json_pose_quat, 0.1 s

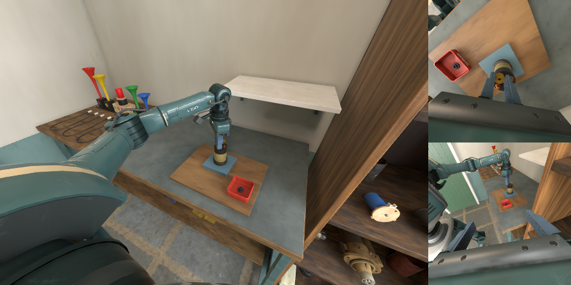R 384 -227 356, 13 89 -43, 99 -11 7, 110. L 550 325 143, 0 1 -100, 66 75 1, 20. Base. Head 34 36. Camera 102 48 536, 67 45 -59, 55 -83 0
{"right": {"position": [0.384, -0.227, 0.356], "rotation": [0.334, -0.619, -0.576, -0.417], "gripper": 0.110}, "left": {"position": [0.550, 0.325, 0.143], "rotation": [0.000, 0.353, 0.936, 0.005], "gripper": 0.020}, "base": [0.000, 0.000, 0.000], "head": [0.586, 0.632]}

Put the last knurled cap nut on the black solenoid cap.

{"left": {"position": [0.549, 0.324, 0.139], "rotation": [-0.002, 0.369, 0.929, 0.001], "gripper": 0.000}}
